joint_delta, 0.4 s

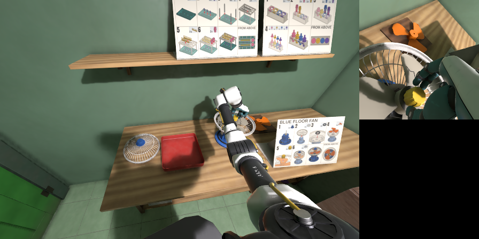R joints 47 32 57 -13 -93 67, 511 -608 213, 1 0 -100, -1 -100 0, 36, tips 15 21 124, 24 72 125, 7 73 125, -10 40 65, -21 39 59. Torso joints 450. Base. Camera 72 -37 704, 72 -29 -63, -37 -93 0

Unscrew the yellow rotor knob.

R624461289397476678499t500500500i500499500m500500500r500500501l500500501 B500500500
